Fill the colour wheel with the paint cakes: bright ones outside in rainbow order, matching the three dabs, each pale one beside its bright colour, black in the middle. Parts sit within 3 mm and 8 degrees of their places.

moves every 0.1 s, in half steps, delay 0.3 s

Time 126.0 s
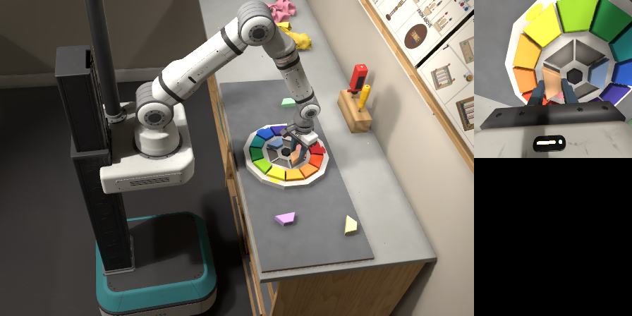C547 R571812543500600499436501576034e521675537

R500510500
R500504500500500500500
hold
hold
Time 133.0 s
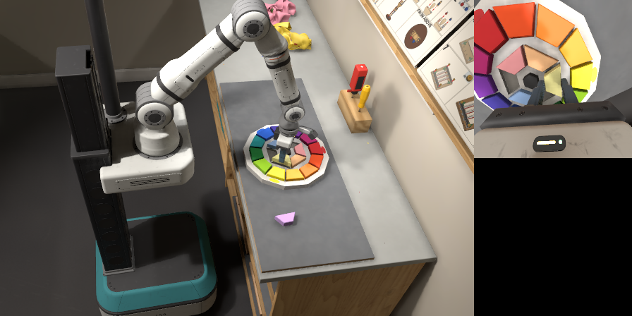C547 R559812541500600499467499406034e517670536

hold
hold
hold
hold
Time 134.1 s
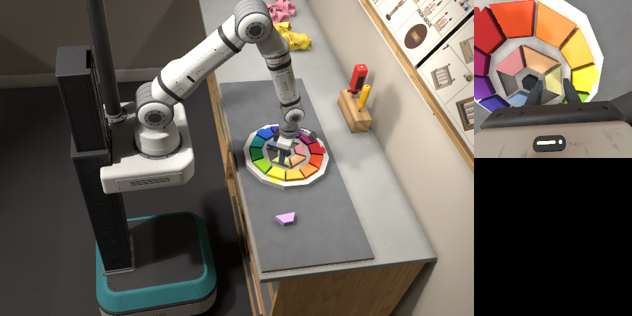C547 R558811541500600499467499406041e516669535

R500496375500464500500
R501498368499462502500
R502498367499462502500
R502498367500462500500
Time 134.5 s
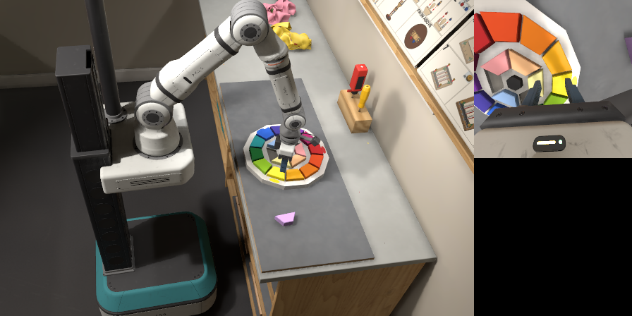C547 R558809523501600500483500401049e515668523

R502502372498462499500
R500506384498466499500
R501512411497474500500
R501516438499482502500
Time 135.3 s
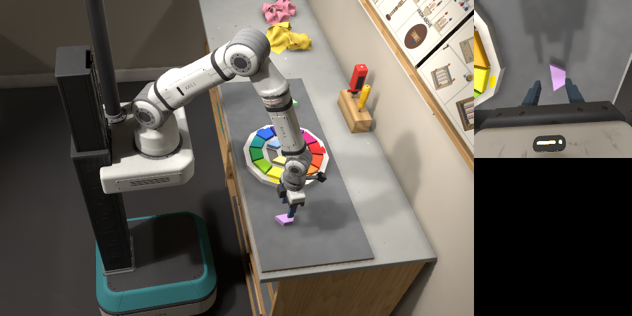C547 R559811480500600500527500404049e515673498

hold
hold
R500516497
R501532496500498500500
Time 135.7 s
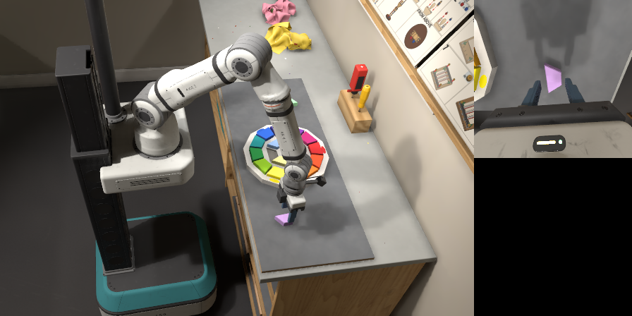C547 R559813479501600499527499404049e515674498

R501536496
R501524498500500500460
R500512500500500500460
R500506500500500500460
R500502500500500500460
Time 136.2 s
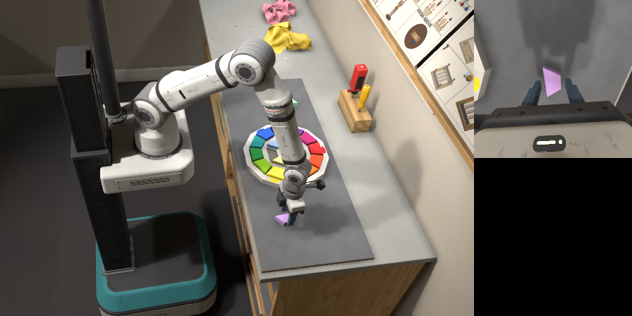C547 R559818478501600499528499404049e518678496

R500500500500500500462
hold
hold
hold
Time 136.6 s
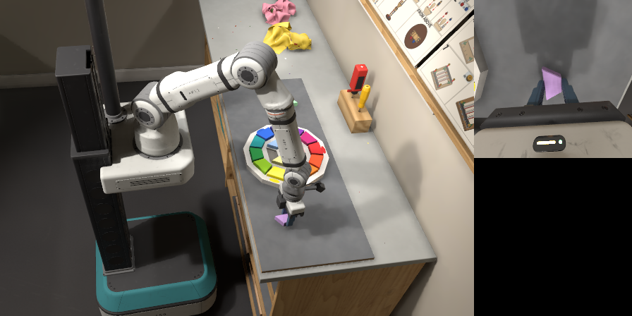C547 R559820478501600499528499404034e519678496

hold
R499482502
R499462504
R500442521500504500500
R503436542500510500500
R507450577500516500500
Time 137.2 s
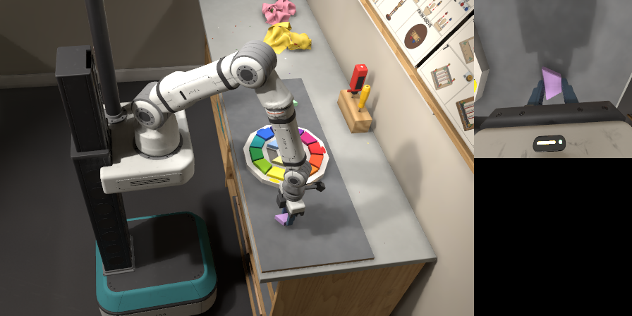C547 R559816479501600499528499404034e517676497

R509470603500522500500
R511488621502526501500
R512496627502526501500
R511500631500526500500
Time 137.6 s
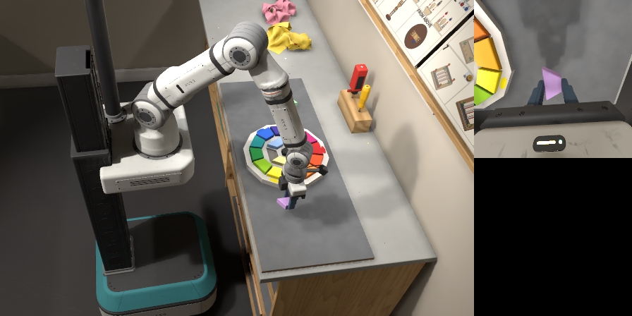C547 R560806492501600498518498402034e513668507

R511502631500528500500
R511502631501528498500
R512502630503528500500
R513500631503526500500
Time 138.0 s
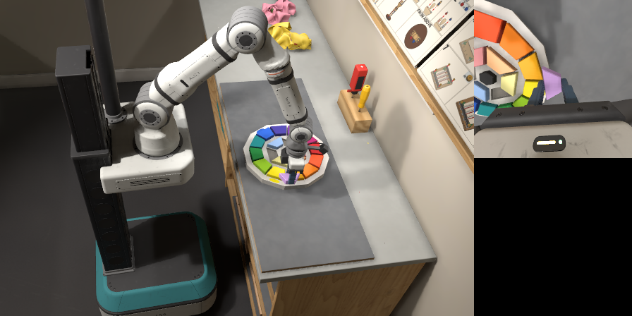C547 R562806518500600498499498400034e514667522

R513502631500526500500
R512504624500526500500
R511506613501524498500
R509508584503518500500
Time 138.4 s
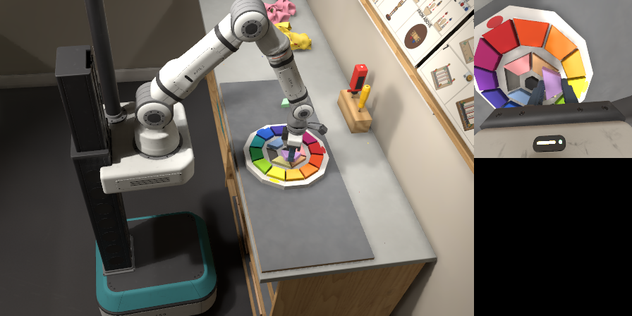C547 R565806545500600498481498402034e515669538

R505512558503512500500
R504512532501508498500
R503510515
hold
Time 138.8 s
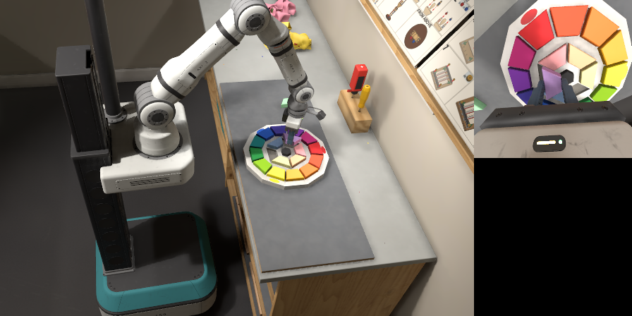C547 R567808563500600499468499405034e516673548

hold
hold
hold
R498514499
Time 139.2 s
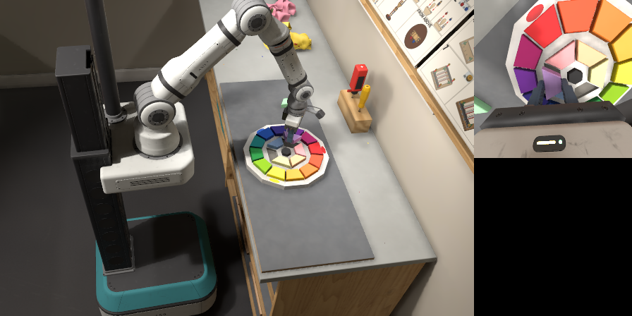C547 R567809565501600499466499406034e517674549

R498528499
R500534500
R500528500500500500510
R500518500500500500507
R498510499
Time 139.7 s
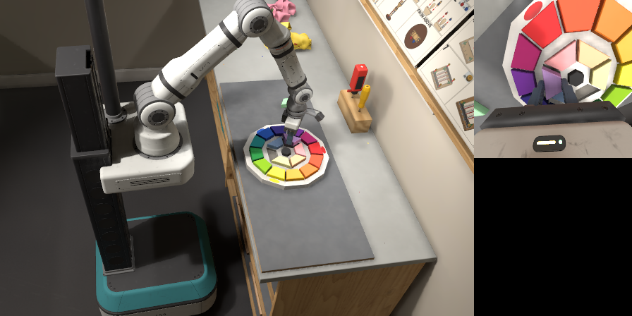C547 R567814565501600499466499406034e519676550

R500504500
hold
hold
hold
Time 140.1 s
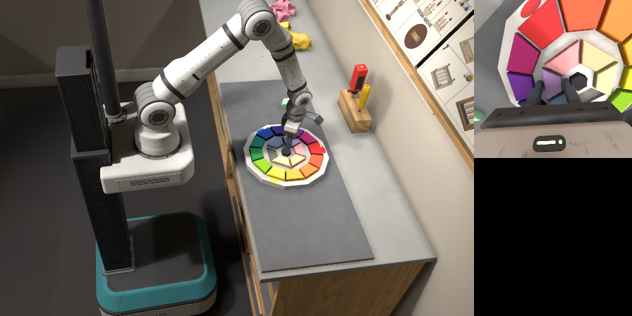C547 R567817565501600499466499406041e521678550

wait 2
R498484499
R500468503500498500500
R500464521500494500500
R502472547500488500508
R503484582500478500500
R503492609500470500500
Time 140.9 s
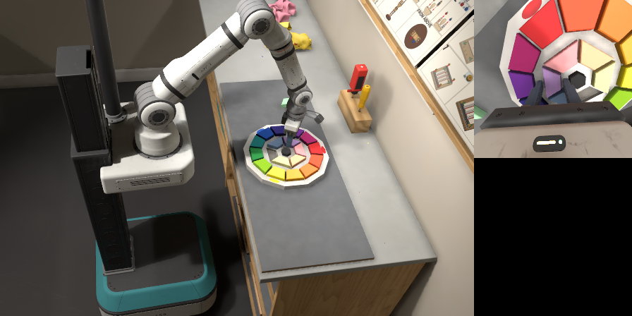C547 R567813565501600499467499406041e518675550

R503498627499466502500
R505500634500464503500
R505502637502462501500
R505502637503462500500
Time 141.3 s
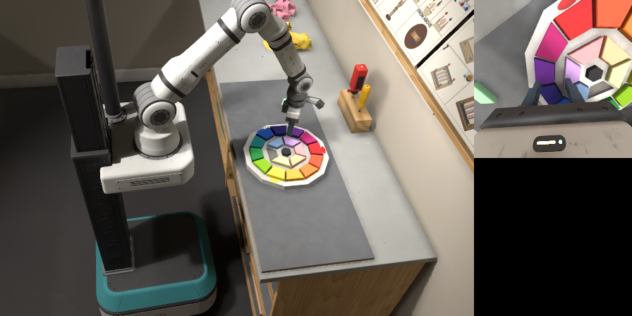C547 R568810580501600499480499402049e516676557

R505504629501464498500
R504508617500468500500
R504512590500476500500
R503514564502484501500
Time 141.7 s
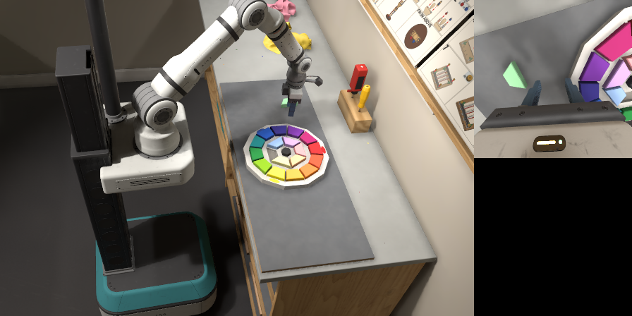C547 R569810611500600499509499400049e515686575

R501514533502490501500
R501510514
R500506503
R500500500501500498500
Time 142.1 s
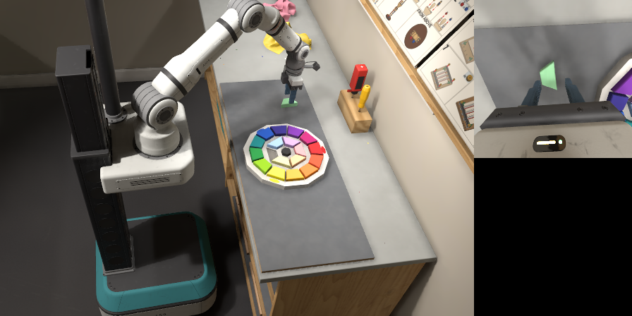C547 R569812628500600499524499403049e515694583

hold
hold
hold
R501514498
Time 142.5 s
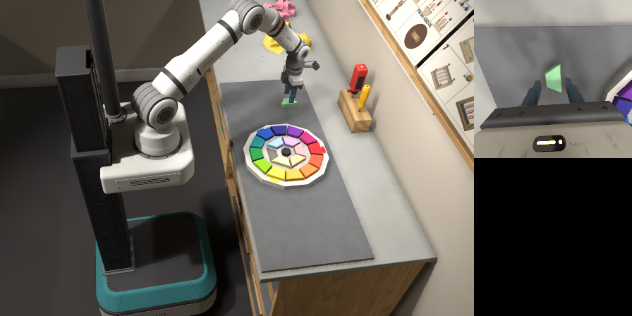C547 R569813628500600499525499403049e515695583

R501528498500502500500
R501532498
R500522500500500500460
R498512499500500500460
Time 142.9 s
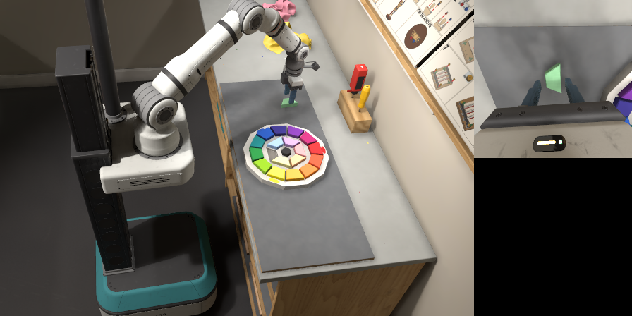C547 R570815628500600499525499403049e515695583

R498506499500500500460
R500502500500500500460
R500500500500500500463
hold
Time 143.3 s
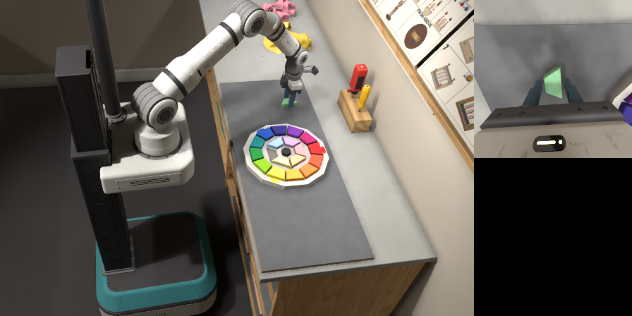C547 R570819628500600499525499403037e516698584

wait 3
R500482500
R498462496500502500500
R494446479500512500500
R487446454500528500500
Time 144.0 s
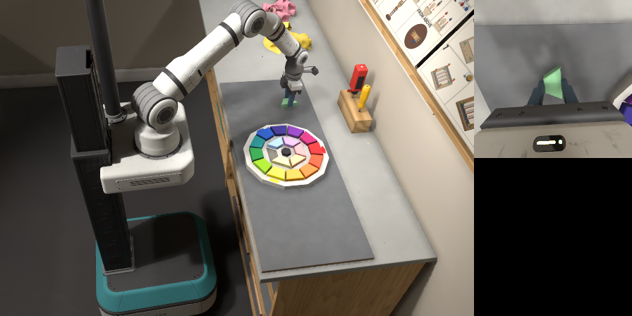C547 R570819628500600499525499403034e516698584

R480458419500550500500
R473472391500566500500
R468486372498578499500
R466494365498582499500
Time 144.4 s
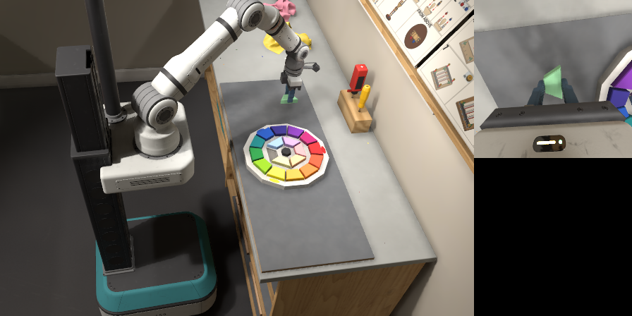C547 R567809620500600499506499400034e513687578

R463498362498584499500
R465496361500584500500
R465496361500584500500
R466498365500582500500
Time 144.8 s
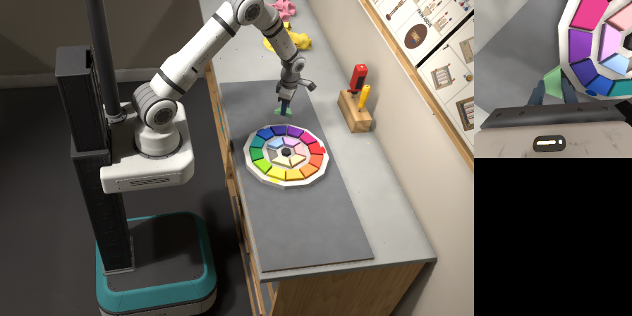C547 R561807593501600499452500412034e511675564

R468500372498578499500
R472502383498572499500
R477506408497556500500
R483510437499540502500
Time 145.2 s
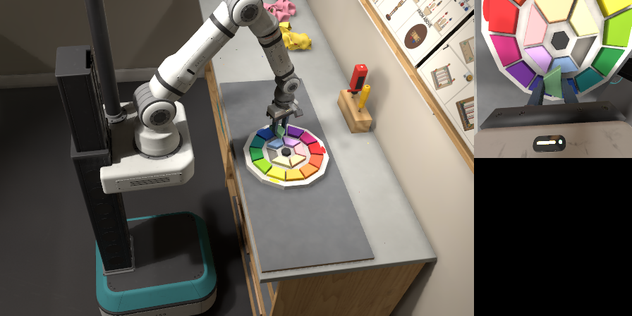C547 R554807566501600500412500453034e510667550

R492512467499522502500
R497510485
hold
hold
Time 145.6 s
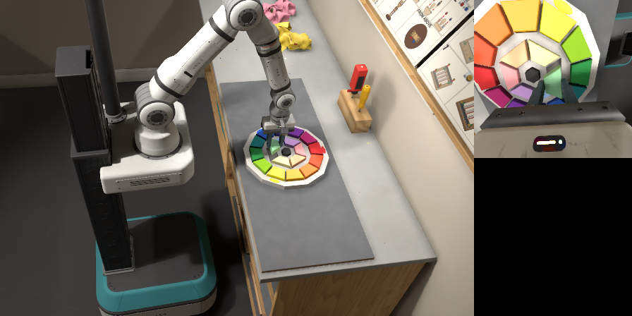C547 R550809551500600499402500482034e511666542

hold
R500514500
R500528500
R498534499
R500528500501500498510
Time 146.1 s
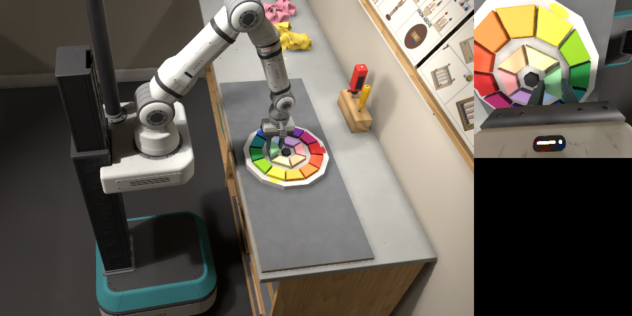C547 R550810551500600499402500482034e512667542

R498518499501500498507
R500512500
hold
hold
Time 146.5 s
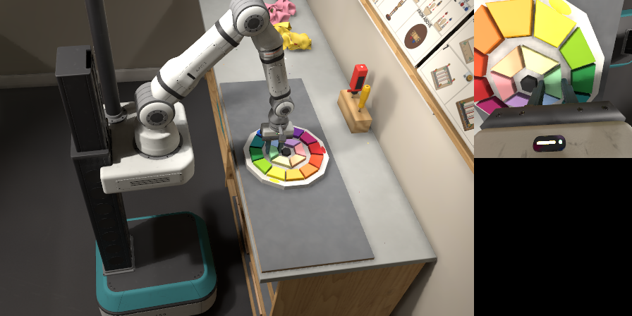C547 R550815551500600499402500482034e516670543

hold
hold
hold
R500482500
R500462500
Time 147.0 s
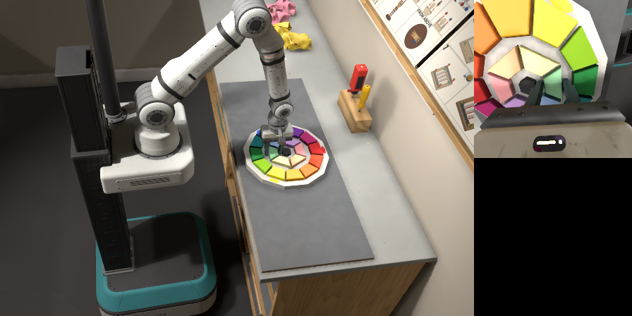C547 R550817551500600499402500482041e517672543

R500436500
R502418501500500500540
R507398501500500500540
R513386503500500500540
R517384504499500502540
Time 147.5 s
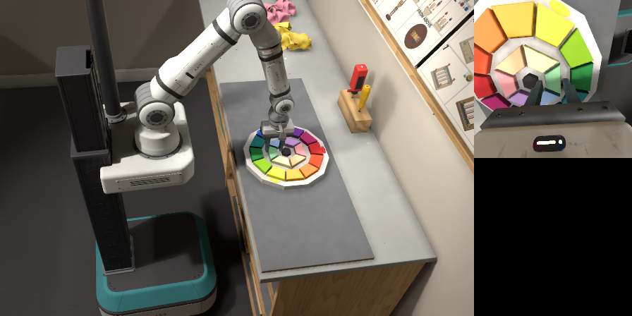C547 R550808551501600499402500482041e509664541

R522394506499500502540
R523416504
R520442504
R511470502
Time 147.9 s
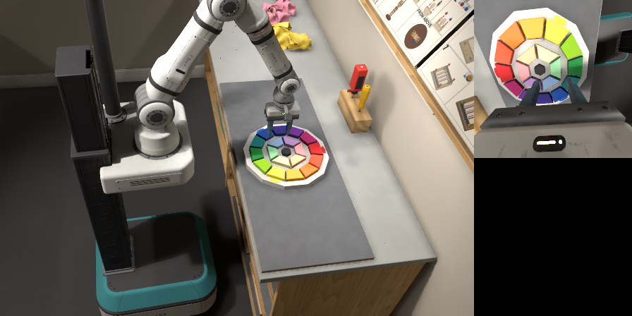C547 R552788551501600499402501482058e497656538

R504490501
hold
hold
hold
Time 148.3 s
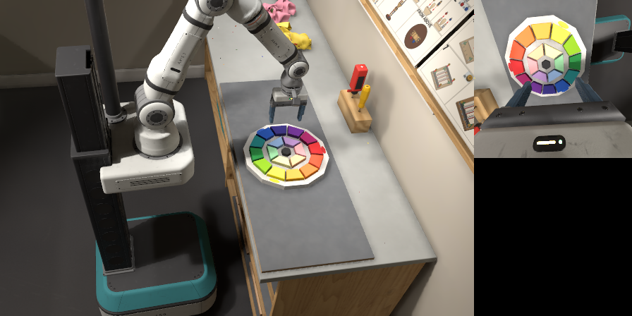C547 R556775552500600499402500482089e490652536

hold
hold
hold
hold
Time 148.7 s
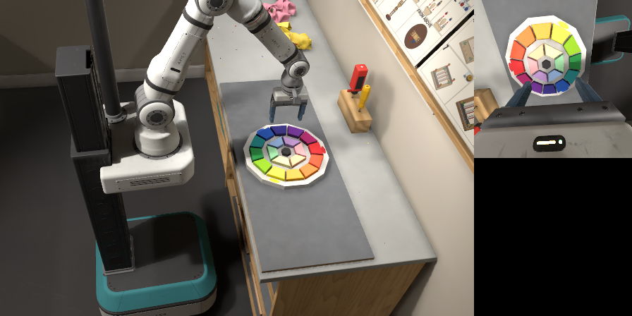C547 R556775552500600499402500482089e490652536

hold
hold
hold
hold
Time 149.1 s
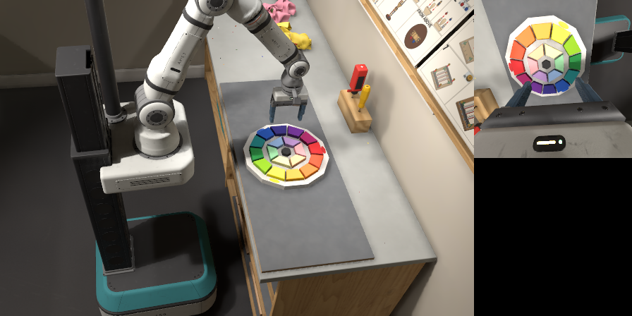C547 R556775552500600499402500482089e490652536

done
